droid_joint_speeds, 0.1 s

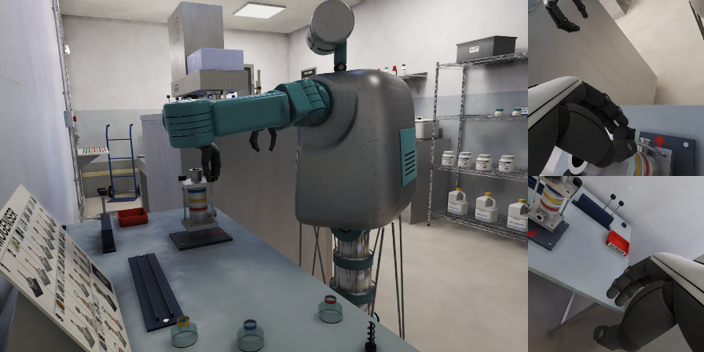R joints 96 55 -83 127 77 -63 31, 420 -128 258, 0 0 -100, 70 71 0, 38, tips 14 20 124, 24 73 125, 7 73 125. L joints 67 75 -61 124 103 -64 -31, 370 242 207, 0 1 -100, -27 96 1, 21, tips 18 -31 124, 24 -65 126, 6 -67 125. Torso joints 366. Base. Camera -372 1018 393, 56 -81 -18, -82 -57 -3

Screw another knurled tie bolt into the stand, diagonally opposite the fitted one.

[0.01, -0.01, 0.00, 0.01, -0.01, -0.01, 0.02, 0.60, 0.000, 0.000, 0.000, 0.000, 0.000, 0.000, 0.000, 0.000, 0.000, -0.03, 0.09, 0.01, 0.09, -0.08, 0.07, 0.16, 0.95, 0.011, -0.030, -0.023, -0.003, -0.008, -0.018, -0.008, 0.028, -0.013, 0.000, 0.000, 0.000, 0.00]
